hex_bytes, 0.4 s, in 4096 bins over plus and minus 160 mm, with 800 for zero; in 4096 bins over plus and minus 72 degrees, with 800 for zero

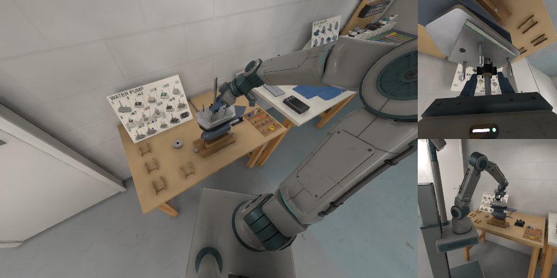R 26 430 495, -62 77 18, -29 0 -96, 47. Base. Head 9 55. Camera 741, 0 82 58, 100 0 0

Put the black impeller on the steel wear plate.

8667FF88080080080093C800800800800800
